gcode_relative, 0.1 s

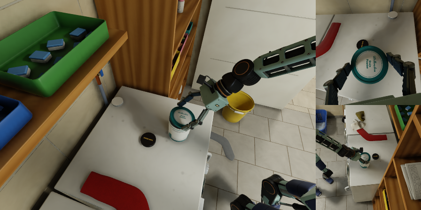R 527 369 149, 25 57 -78, 92 -39 1, 109. Camera 218 646 712, 56 -29 -78, -45 -89 1

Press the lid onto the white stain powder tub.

G91 G1 X0.7 Y1.6 Z-0.7 A-0.3 B0.2 C0.1 S89.5
